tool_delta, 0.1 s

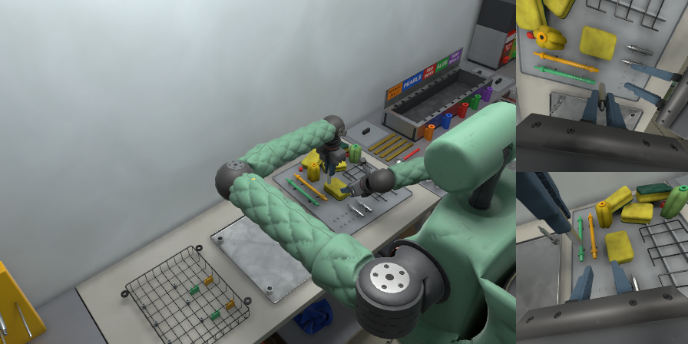R 272 1244 1307, -45 68 58, 80 1 60, 34. L 204 1180 1338, 0 100 0, 62 0 -78, 15. Base. Camera 2171, -4 66 75, 100 6 0

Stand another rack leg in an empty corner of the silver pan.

R480508498499464501500 L456483506500500500485
